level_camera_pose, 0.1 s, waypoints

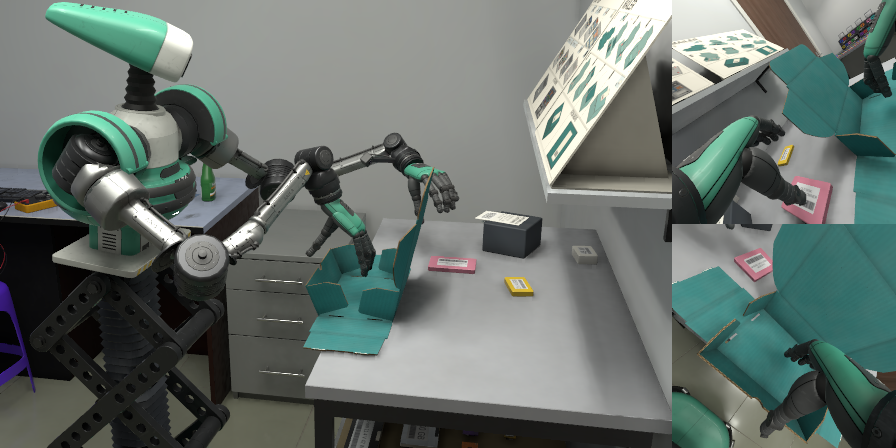R 0 551 1480, -28 96 2, 96 28 -7, 96, tips 15 -12 123, 21 105 124, 4 107 125, -13 107 122, -27 102 104. L 216 506 1663, 21 86 -46, -36 51 78, 88, tips 15 5 125, 21 -99 125, 4 -98 126, -13 -99 122, -27 -99 105. Base. Camera 636, 0 30 95, 100 1 0
R500638620472596502596528493096t500500500i500500500m500500500r500500500l500500500 L554627666521586454464551578088t500500500i500500500m500500500r500500500l500500500 B500500500

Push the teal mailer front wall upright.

R500646620473596501596527500096t500500501l500502499 L553626659521587455465549580088m500501500
